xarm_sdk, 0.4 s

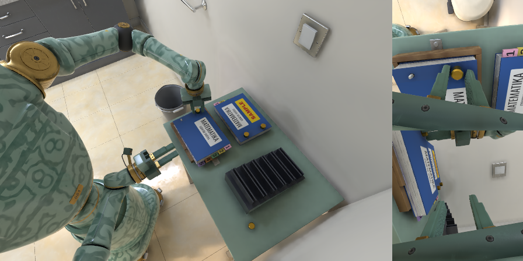R 401 207 129, 70 71 2, -8 5 100, 40. L 433 438 69, 0 1 -100, 93 37 0, 27. Base. Camera 602 -63 750, -19 50 -85, 97 23 -8
right.set_servo_cartesian([401.4, 206.9, 129.1, 88.6, 5.4, 135.0])
right.set_gripper_position(311)
left.set_servo_cartesian([432.5, 437.8, 68.9, 179.7, -0.2, 111.8])
left.set_gripper_position(209)
base.move(0.0, 0.0, 0.0)

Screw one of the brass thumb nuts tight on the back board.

right.set_servo_cartesian([401.3, 206.9, 129.1, 88.6, 5.4, 135.1])
left.set_servo_cartesian([431.1, 437.4, 69.1, 179.6, 0.1, 163.9])
base.move(0.1, 0.0, 0.0)
